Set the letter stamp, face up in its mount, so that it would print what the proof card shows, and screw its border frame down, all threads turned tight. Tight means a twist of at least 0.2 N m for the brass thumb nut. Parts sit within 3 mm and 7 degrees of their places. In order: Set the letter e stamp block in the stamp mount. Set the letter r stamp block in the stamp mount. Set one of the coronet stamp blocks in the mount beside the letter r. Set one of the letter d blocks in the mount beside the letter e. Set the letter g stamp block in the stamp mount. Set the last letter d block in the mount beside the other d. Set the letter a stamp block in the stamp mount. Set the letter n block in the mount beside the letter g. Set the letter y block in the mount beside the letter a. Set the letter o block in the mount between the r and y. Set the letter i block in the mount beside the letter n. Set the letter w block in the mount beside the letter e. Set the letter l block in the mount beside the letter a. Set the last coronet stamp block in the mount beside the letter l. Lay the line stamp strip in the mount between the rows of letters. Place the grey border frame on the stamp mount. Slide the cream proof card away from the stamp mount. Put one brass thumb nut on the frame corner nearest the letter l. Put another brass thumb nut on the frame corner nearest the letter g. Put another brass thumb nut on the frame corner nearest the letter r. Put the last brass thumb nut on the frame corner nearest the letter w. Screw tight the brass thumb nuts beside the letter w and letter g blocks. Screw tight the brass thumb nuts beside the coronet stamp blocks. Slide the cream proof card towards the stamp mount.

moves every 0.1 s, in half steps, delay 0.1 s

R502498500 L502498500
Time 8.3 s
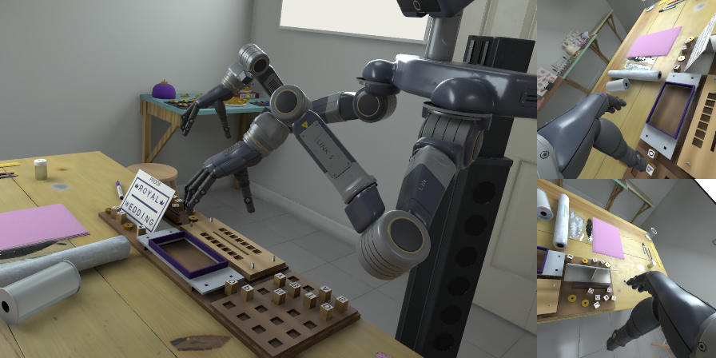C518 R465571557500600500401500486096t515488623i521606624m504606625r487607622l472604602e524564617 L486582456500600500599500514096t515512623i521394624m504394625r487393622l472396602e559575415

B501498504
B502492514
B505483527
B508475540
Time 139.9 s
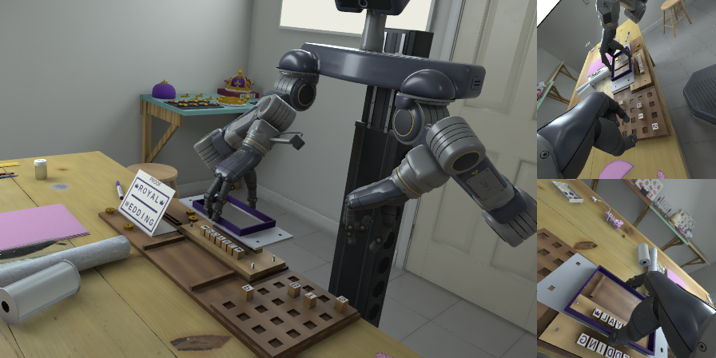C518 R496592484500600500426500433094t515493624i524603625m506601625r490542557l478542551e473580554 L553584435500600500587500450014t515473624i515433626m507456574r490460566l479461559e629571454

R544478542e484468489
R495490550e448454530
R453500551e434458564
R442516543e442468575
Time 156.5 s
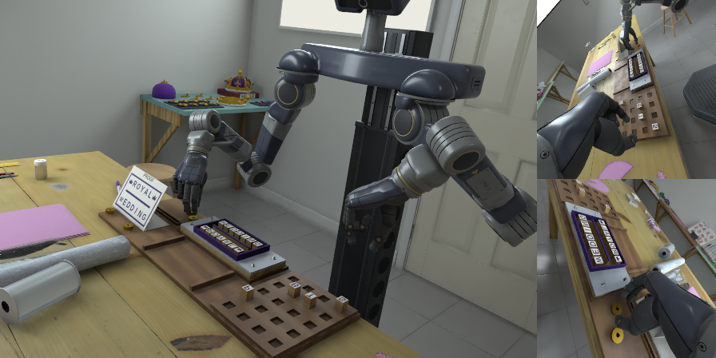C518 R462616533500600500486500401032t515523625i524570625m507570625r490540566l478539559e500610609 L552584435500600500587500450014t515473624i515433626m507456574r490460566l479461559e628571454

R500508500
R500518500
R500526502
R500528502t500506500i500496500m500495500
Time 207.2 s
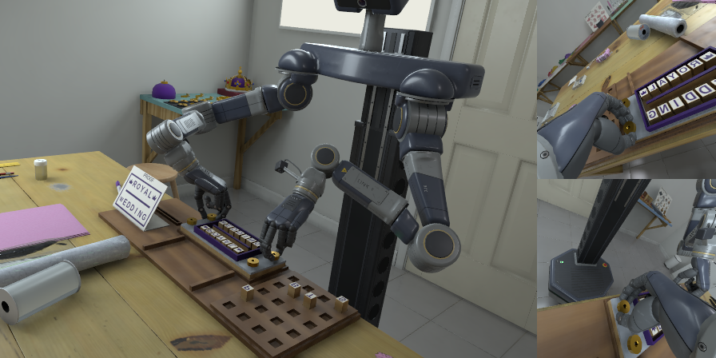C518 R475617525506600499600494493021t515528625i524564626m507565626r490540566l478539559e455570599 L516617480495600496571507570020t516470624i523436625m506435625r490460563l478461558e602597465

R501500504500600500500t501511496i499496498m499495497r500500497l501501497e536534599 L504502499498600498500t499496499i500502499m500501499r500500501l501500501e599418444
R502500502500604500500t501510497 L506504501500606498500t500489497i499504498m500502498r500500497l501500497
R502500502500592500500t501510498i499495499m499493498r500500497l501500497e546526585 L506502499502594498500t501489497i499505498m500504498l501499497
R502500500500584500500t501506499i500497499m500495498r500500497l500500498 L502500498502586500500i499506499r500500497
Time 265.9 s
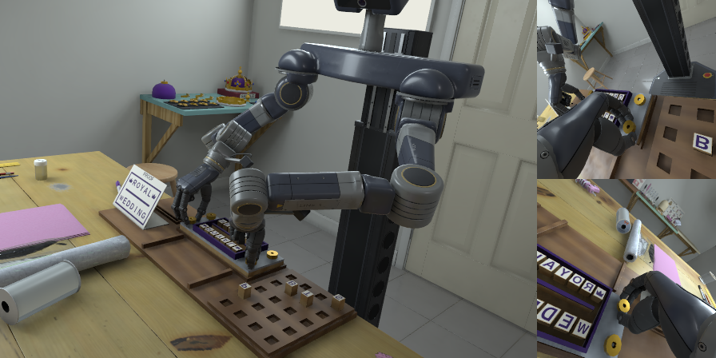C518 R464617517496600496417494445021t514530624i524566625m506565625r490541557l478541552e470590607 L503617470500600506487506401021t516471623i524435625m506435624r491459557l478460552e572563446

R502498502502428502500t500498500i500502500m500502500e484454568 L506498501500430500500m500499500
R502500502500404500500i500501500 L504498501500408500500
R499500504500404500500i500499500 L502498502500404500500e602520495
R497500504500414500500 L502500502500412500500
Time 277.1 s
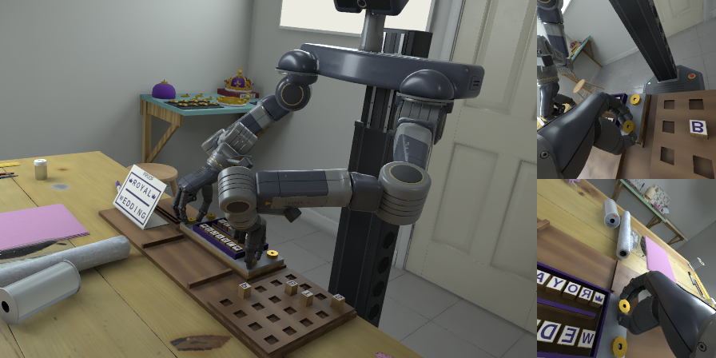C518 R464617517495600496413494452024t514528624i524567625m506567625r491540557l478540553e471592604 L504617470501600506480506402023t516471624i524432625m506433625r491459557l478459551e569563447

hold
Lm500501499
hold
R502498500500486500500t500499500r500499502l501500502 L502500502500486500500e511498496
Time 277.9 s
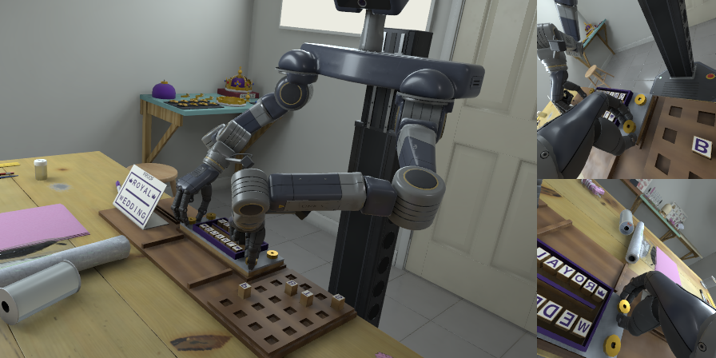C518 R464617517496600496437495423026t515527624i524568625m506568625r490541562l479538556e468584617 L504617470500600506517506402023t516471624i524433625m506434624r491459557l478459551e584567444

R499500504498408500500t500499501r500500502 L502500502500410502500m499500500
R498500502498418498500r500500502l500500501 L502502500500420500500e577510503
R496500501498422498500t499499501l500500501e474448500 L502500502500422500500
R496500501500422500500r500500501 L504500503500422500500
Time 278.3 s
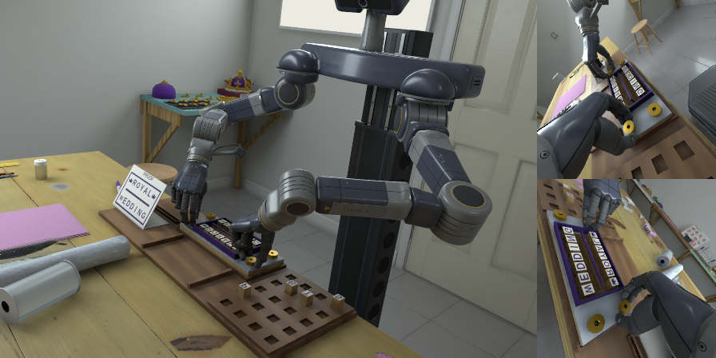C518 R464617517500600495498495400026t516527624i524568625m506568625r490540565l479538558e462568623 L504617470496600504574506433023t516471624i524433625m505434624r491459557l478459551e602569444

R498500500498422500500t498498500l500501501 L503500505500422500500e544522516
R500498500498420498500t499499500 L503500505500420500500t500501500r500501501l501500501e527538521
R500498500498420498500r500500501 L502498502500420500500
R500498498500420500500m500501500l501500501 L499498504500420500500
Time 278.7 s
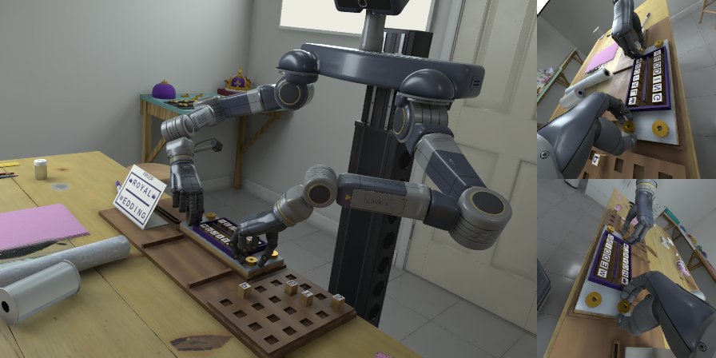C518 R463617517503600495554494416028t515525624i524568625m506567625r490540565l478539559e458567614 L504618471495600501599505486026t514474624i524433625m505433624r491459557l478459552e609574448

R500500498500414500500 L499498504500414500500t503498500
R500502500500402500500e474476392 L499498506500402500500t506497499
R502502500500398500500t500506500i499496500m500497501 L499498508500398500500t506498500m501503501r499500508l500502507
R502500498502412502500 L498498510500410500500
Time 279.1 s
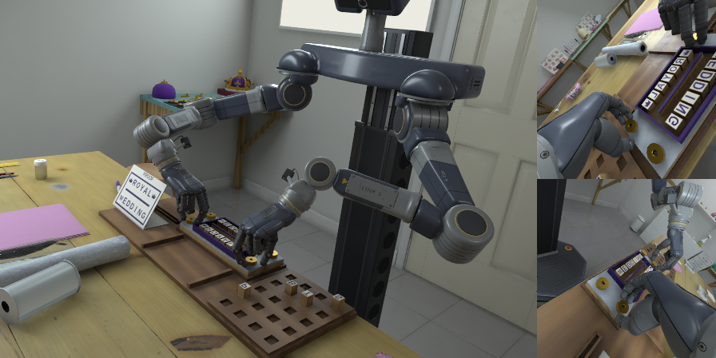C518 R463617517506600497595493469027t515525625i524568625m506567624r490540566l479539559e453564593 L504617471494600498586506551026t511474624i524433625m505433624r491460558l479459552e598588455

R502500500502446502500t500503500m500496501 L502500502498444498500t501501501m501503501r499500507l500501506
R502500500502504502500m500499500e500496502 L504502501498504498500t500499500i500502500m501500500r500500502
R502500502502556502500t500505499m500499499r500500499e502510559 L504502499498556498500t500494499i499504500m500502499r500500499l500499499
R503502505502590500500t501510497i500497499m500497498r500500497l500500498 L504500501498590498500t501488498i499506499m500505498r500500497l501500497
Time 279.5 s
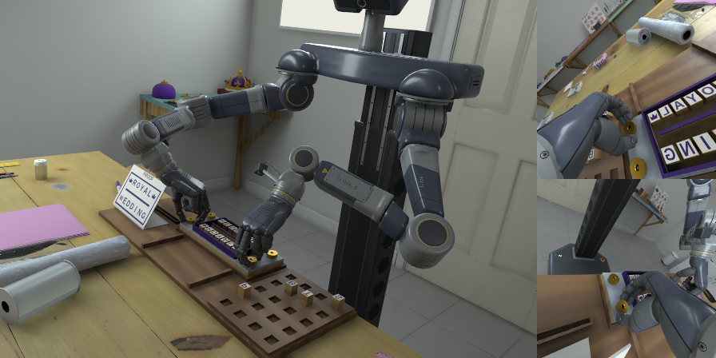C518 R463617516506600499598494481021t514528625i523565625m506564625r490540566l479539559e453563591 L504617471495600497579506561022t515472624i524434625m506436625r490460566l479461559e596589456

R503500507500602500500t502513497i500496499m500496498e520528609 L504500501500602500500t501489498i499506499l501500497e578434459
R503500505498596500500t503512497r500500497l501500497 L504500499500594500500i499507498m500506498r500500497l501499497
R504500503498586500500t504512497i499496499m500495498r500500497e525510581 L504500499502586500500t500492498r500500497l501499498
R506500501500580500500t504511497l501501497 L502500498502582500500l500500498
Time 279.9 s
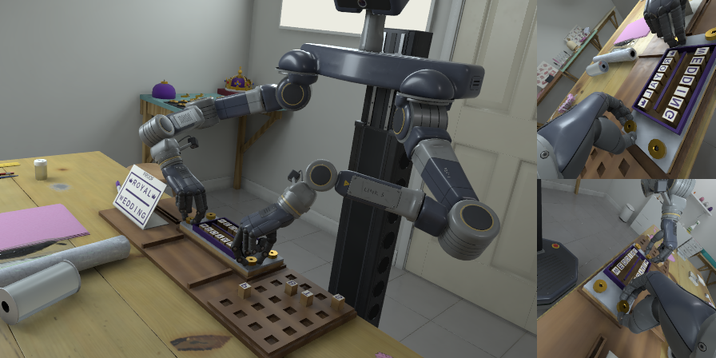C518 R463617517504600496568494427019t513530624i524564625m506564625r491540563l479539557e457567613 L504617471495600499600505504019t516469624i524435626m506436625r490460562l479460556e608574448

R506498501500580502500r500500497 L502500498502580500500t499492498r500500497l500500498e487464482
R506500503500580502500e520502546 L502500498502580500500
R506500503500580500500r499500497l500500498e527528533 L502498498502580500500r500499497l500499498
R508500501500578500500 L502498498500580500500
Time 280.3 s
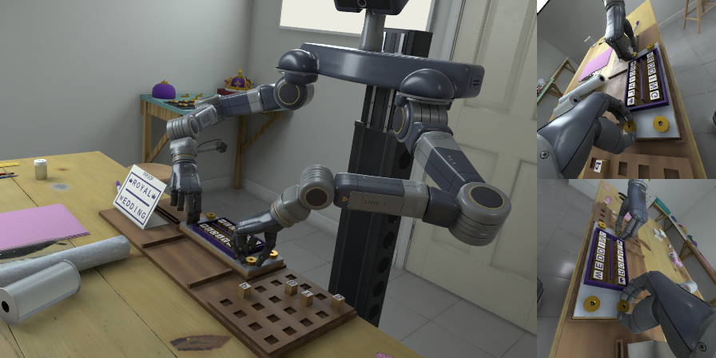C518 R463617517501600495515495401018t514531624i523564625m507564625r491540560l479540554e462569623 L504617471495600503585506447018t516469624i524435625m506436625r490460559l479460553e602569444

R508500499500578502500i499495499m499494498r500501498l500500498 L502498500500580500500
R508500499500582502500 L502500500502584500500r500499498l500499499
R506498499498594500500 L502500500502594498500e396478500
R504498499498598502500t503506499i500496499m500496499l500501499 L502500500500598498500t499495499i500505499m500503499r500499499
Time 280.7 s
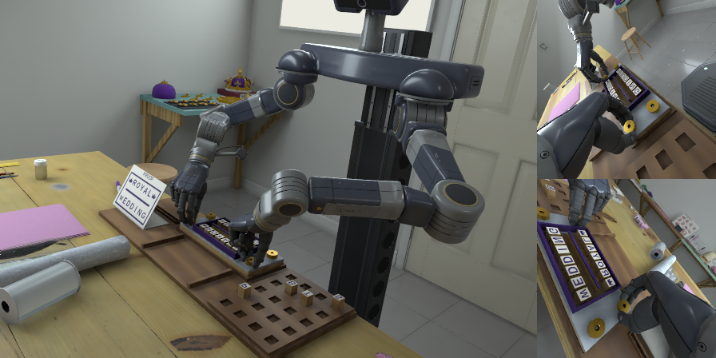C518 R463617517498600495455495411018t514531624i523565625m506564625r491540558l479540552e467582619 L504617470497600506538506408018t516469624i524435625m506437625r490459557l478459552e585567444

R504498499500588502500t501501500i500499500m500499500l500500501 L502498500500588500500t500499500i500501500m500501500r500500501l500501500
R504498499500560502500t499499500i500501500m500501500r500499500l500500501 L502498500500558500500t500501500i500498500m500499500r500501501l500501501e431478512
R504498499502504502500t500498500i500503500m500503500 L504500501500502500500t500502500i500497500m500498500
R502498500502450502500t500498500 L506500501498448500500t500503500i500497500m500497500
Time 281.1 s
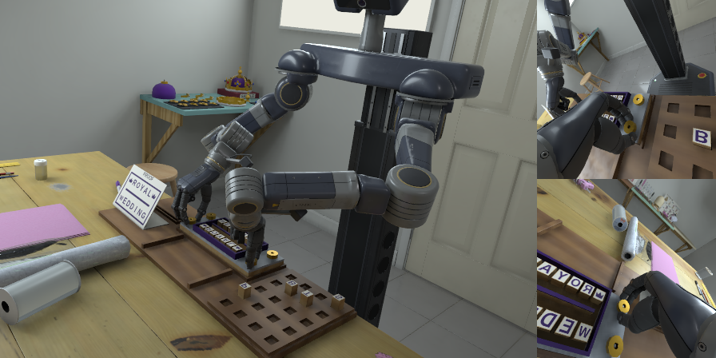C518 R464617517495600496417494444021t513529624i524566625m506565625r491540558l479540553e470590608 L503617470501600506487506401021t516470624i524434626m506435626r490459557l478459552e573563445

R502500502502414500500 L506500501498414500500e591526487
R501500504500400500500t500499500i499500500 L504500503500402500500m500499499
R499500504498408500500t500498500i500499500 L500500502502406500500e595520500
R496500501498418500500 L498500500500414500500
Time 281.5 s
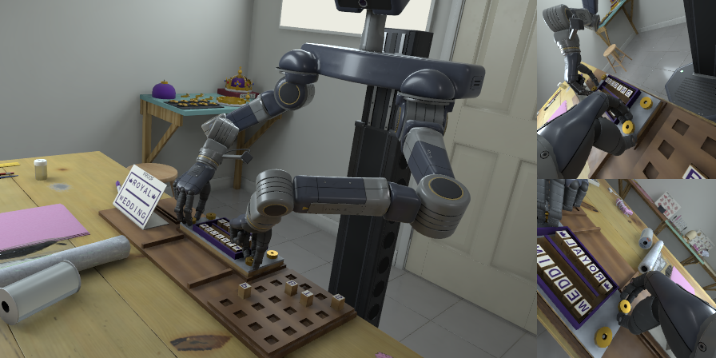C518 R464617517498600495465495406024t514528624i523567625m506568625r491540558l479540553e465575623 L505617471497600505547506412026t515473624i524431626m507432625r490459557l478460552e594568444

R496500501500422500500 L500502502500420500500
R496500501500422500500t499499500 L502500502500422502500e558498504
R498500500498422500500 L503500505500424502500e547512510
R498498500498422498500 L503498505500424500500t500501500r500500502l501500502e531530518
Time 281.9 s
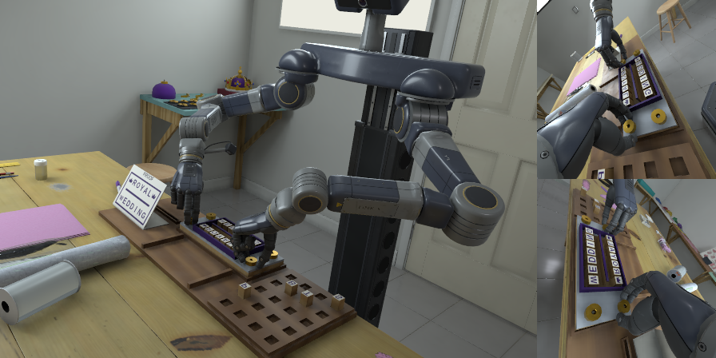C518 R463618517501600495523495403025t514527624i524567625m506568625r491540558l479540553e460566621 L504617470495600502589505454026t515473624i524431626m506432625r490459557l478460552e606570445

R500496500498422498500t500499500i500501500r500500501l500500501 L501498504500422500500r500500503l501501502
R500498498500420500500r500500502l500500502 L502498502500420500500l500500502
R500500498500416500500l500499502 L501498504500418500500r500500502l500500501
R500500500500406500500m500502500r500500502l501499502 L499498506498406500500l500500501
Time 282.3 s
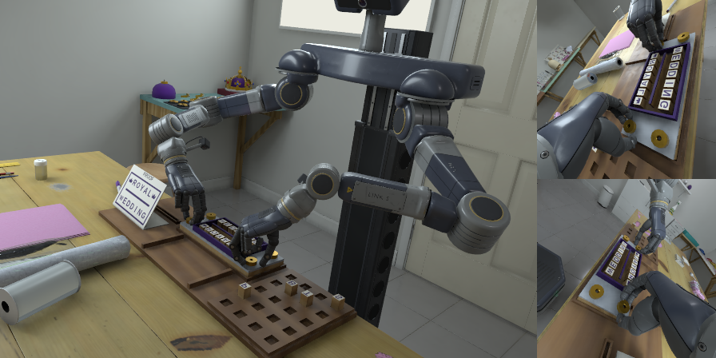C518 R463617517504600496574494433025t514526624i524567625m506566625r491540559l478540554e455566606 L505617471495600500599505511029t512476624i524431626m506432625r490459560l478460554e607579450

R502502500500398500500t501504500i500496500m501497500r499501507l500499505e478472383 L497498506498396500500i500506500m500503501r500500506l501501505
R502502498502408500500 L497498508500406502500t507498500i500502499m500504500
R500500500502432502500t501500500i500495500m500497501 L498498512500432502500m500505500
R502500502502488502500t501502500i500500499m500501500r500500501 L501500504498486498500t503497500i500502500m500500499l500500501
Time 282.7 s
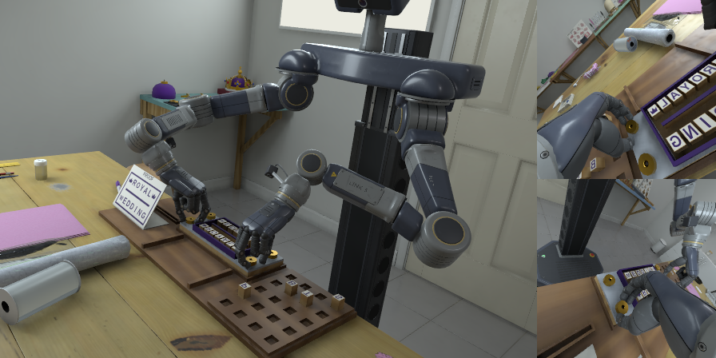C518 R463617516507600499600493495022t515527624i524564625m507564625r490540566l478539559e452562586 L504617471495600496570506572025t514474624i524434625m506435625r491460566l479461559e591591458

R502500502502544502500t501506498i499498499m500499499r500500498l501500499e500510545 L504500501498542498500t501493499i499505500m500501499r500500498l500500499e542482483
R501500504500582502500t501508498i499498499r500500497l501501497 L504500499500582498500t501489498i499507499m500503499r500500497l500500497
R503500505500600502500t501509498i499496499m500497499r500500497e516526608 L504500499500600498500t501490497i499506498e584438462
R503498505500598500500t501507499i500497500m499498500r500500497l501501497 L504500501500598500500t500491498i499508498m500504499r499500497l501500497
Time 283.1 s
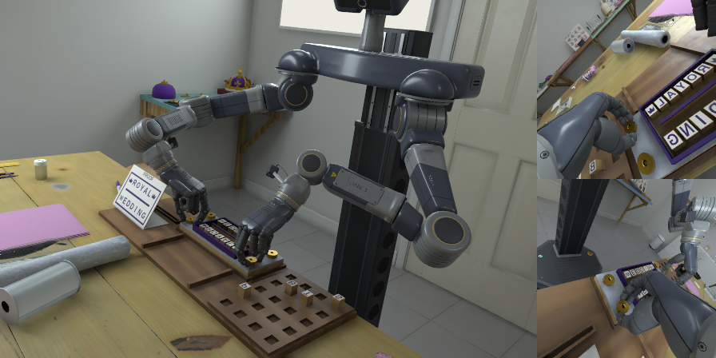C518 R463617517505600498591494459020t514529624i523564625m507564624r490540564l479539557e454565602 L504617471496600497591505542020t516470624i524435626m506436625r491459564l479461558e604583452

R504500503498586500500i500497499m499498499r500500497e524512585 L504500501502588500500m500505498r499500497
R504500501498580500500t503508498m499496498r500500497l500500498 L504500499504582501500i499509498l501499498
R504500503500580500500t503509498i499497499r500500497l500500498 L504500499502580500500r500500497l500500498
R504500503500580500500t503510497i499495499m500495498l500500498 L502500498502580500500l500500498
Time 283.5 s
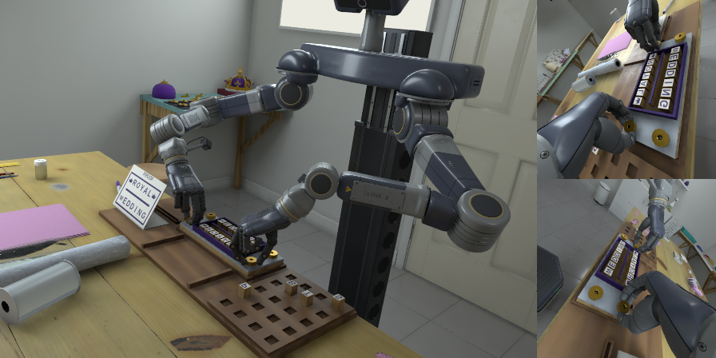C518 R463617517503600495547494412019t514530624i524563625m506564624r490540561l479540555e459567619 L504617471495600501598505478019t515469624i524434626m506436625r490460561l479460555e607569445

R506500503500580500500t502509498m500495499r500501497l500501498e523514534 L502498498502580500500
R506500501500578500500l500501498e525534519 L502498498502580500500r500499497l500499498
R506500501500576502500r500501498l500501498 L504500499502580500500
R504500501502580502500 L504500501500582500500
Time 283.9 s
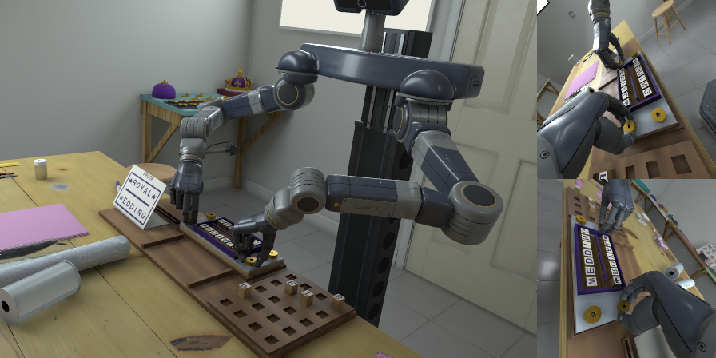C518 R463617517499600494483494402018t513530624i524563625m506564625r490541557l478541552e464572624 L504617470496600504563506423019t515469624i524435626m506436625r490459557l478460552e597568444

R504500501502590500500t503509498m500494498r500501499l500501499 L502500500500592500500
R504498501500600500500t503507498i499496499m500495498 L502500500500600498500t501494499i499507498m500503499r500499499l500499499e388472505
R504498501500594502500t501503499i500498499m500498499 L504500501500592498500t500498499i500503499m500501499l500499500
R504498501502576502500t500499500i500501500m500501500r500499501l500499501 L504498501500576500500t500501500i500499500m500499500r500500501l500500501
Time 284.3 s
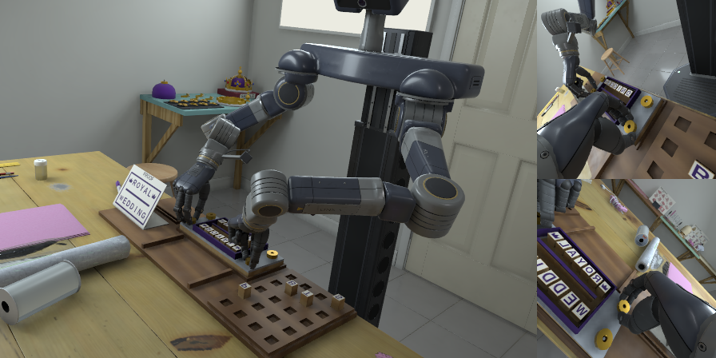C518 R464617517496600495430494429019t513530624i524564625m506565625r490542556l478542551e469588611 L504617470500600506508506400019t516469624i524435626m506436625r490458557l478459551e576564445

R502500502502546502500t501498500i500502500m500502500 L502498500500546500500t499502500i500497500m500498500r500501501l500501501
R502500502502518500500t501498500i500503500m500502500 L502498500500518498500t499503500i500496500m500497500
R502500502502504500500 Lm500498500
Rt500499500
